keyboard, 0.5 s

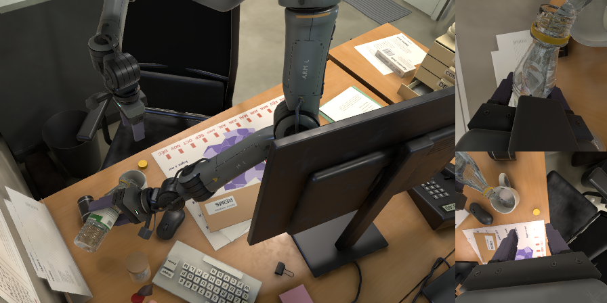R -212 818 705, 0 100 0, -59 0 81, 58. L -272 917 485, -91 41 -8, 42 90 -11, 66. Base. Camera 1765, 5 79 61, 100 -7 0

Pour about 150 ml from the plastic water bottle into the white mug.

L> a1 r1 k1 x10
